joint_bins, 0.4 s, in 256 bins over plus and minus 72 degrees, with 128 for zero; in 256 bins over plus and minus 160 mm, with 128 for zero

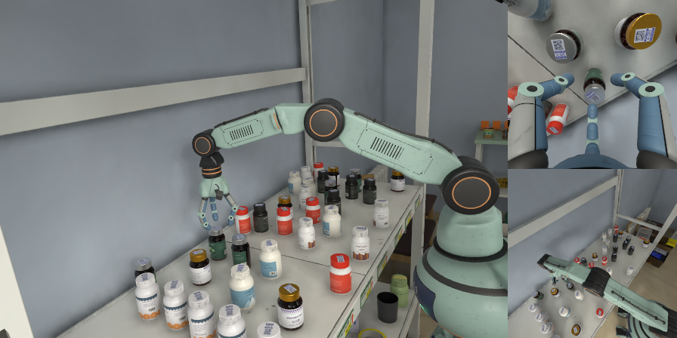R joints 12 50 49 1 75 -5, 640 -141 145, 0 0 -100, 99 -13 0, 62, tips 0 -39 147, 34 20 147, -33 20 146. Torso joints 291. Base. Camera 394 895 601, 11 -96 -27, -99 -9 -8

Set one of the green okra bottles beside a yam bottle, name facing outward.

132 142 105 128 138 148 112 128 128 128 128 128 128 128 128 128 128 128 128 128
